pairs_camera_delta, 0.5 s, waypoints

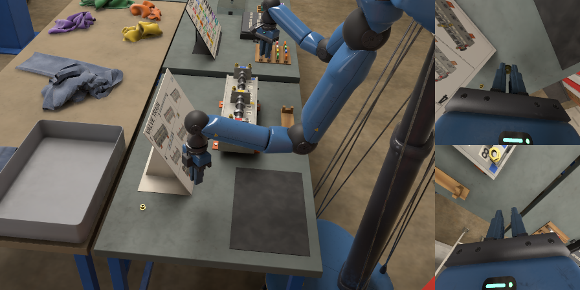R 214 -412 1871, -5 77 64, -70 -48 53, 19. L -69 110 1361, -4 78 62, 60 51 -61, 12. Base. Camera 1057, 4 -78 -63

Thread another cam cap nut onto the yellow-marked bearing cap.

R: position x=+1 y=+0 z=+1 | L: position x=+55 y=-122 z=+65 rotation rx=+1.8 ry=-15.4 rz=-11.0 grip=-5 | base forward=+0 left=+0 turn_left=+0.0
